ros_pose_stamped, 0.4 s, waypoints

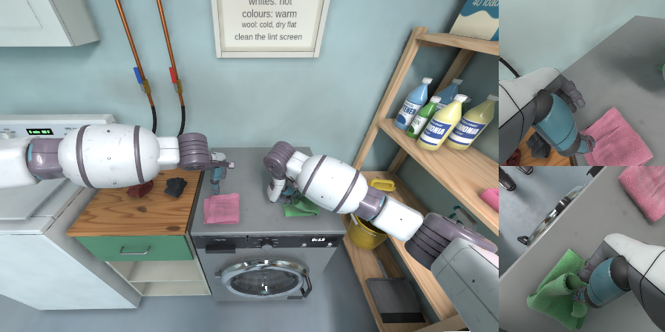R 684 -179 901, 24 -71 -66, -1 68 -73, 0, tips 21 42 155, 31 61 154, 6 60 154. L 683 115 997, 0 0 -100, -100 9 0, 60, tips 21 -18 153, 30 -98 154, 6 -98 155. Base. Head 0 40. Camera 160 0 1517, 76 0 -64, 0 -100 0
right_pose: {position: {x: 0.6840, y: -0.1789, z: 0.9008}, orientation: {x: -0.051, y: 0.911, z: -0.395, w: 0.108}}
right_gripper: {position: 0.0000}
right_thumb: {thumb_x: 0.0209, thumb_y: 0.0415, thumb_z: 0.1546}
right_index: {index_x: 0.0311, index_y: 0.0608, index_z: 0.1544}
right_middle: {middle_x: 0.0058, middle_y: 0.0600, middle_z: 0.1536}
left_pose: {position: {x: 0.6828, y: 0.1147, z: 0.9974}, orientation: {x: -0.676, y: 0.737, z: -0.001, w: 0.001}}
left_gripper: {position: 0.0599}
left_thumb: {thumb_x: 0.0210, thumb_y: -0.0180, thumb_z: 0.1528}
left_index: {index_x: 0.0302, index_y: -0.0983, index_z: 0.1545}
left_middle: {middle_x: 0.0056, middle_y: -0.0982, middle_z: 0.1545}
base: {forward: 0.0000, left: 0.0000, turn_left: 0.000}
head: {pan: 0.000, tilt: 0.700}

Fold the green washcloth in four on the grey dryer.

right_pose: {position: {x: 0.6839, y: -0.1646, z: 0.8863}, orientation: {x: -0.057, y: 0.887, z: -0.446, w: 0.105}}
right_thumb: {thumb_x: 0.0246, thumb_y: 0.0744, thumb_z: 0.1424}
right_index: {index_x: 0.0283, index_y: 0.0430, index_z: 0.1460}
right_middle: {middle_x: 0.0066, middle_y: 0.0531, middle_z: 0.1500}
left_pose: {position: {x: 0.6827, y: 0.1147, z: 0.9973}, orientation: {x: -0.676, y: 0.737, z: -0.001, w: 0.000}}
left_gripper: {position: 0.0602}
left_thumb: {thumb_x: 0.0211, thumb_y: -0.0178, thumb_z: 0.1528}
left_index: {index_x: 0.0302, index_y: -0.0985, index_z: 0.1545}
left_middle: {middle_x: 0.0057, middle_y: -0.0983, middle_z: 0.1545}
